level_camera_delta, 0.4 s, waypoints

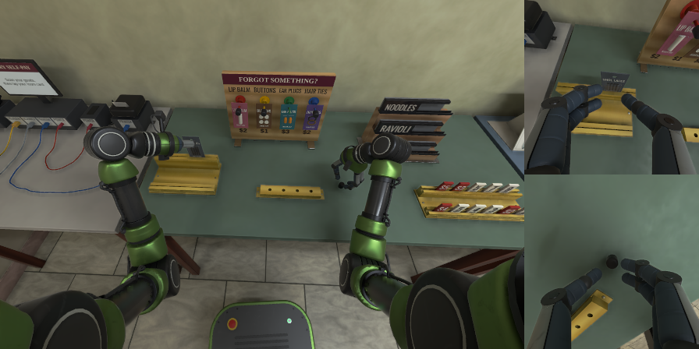R 295 657 453, 0 100 0, 68 0 -74, 27, tips 0 -22 145, 12 21 146, -12 21 146. L -255 500 486, 3 71 71, 100 0 -4, 27, tips 0 23 145, 12 -21 146, -12 -21 146. Base. Head -3 54. Camera 703, 0 81 59, 100 0 0

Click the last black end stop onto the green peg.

R502516506499500500499t500502500i500499500m500498500 L500500500t500500500i500501500m500500500 B500500500
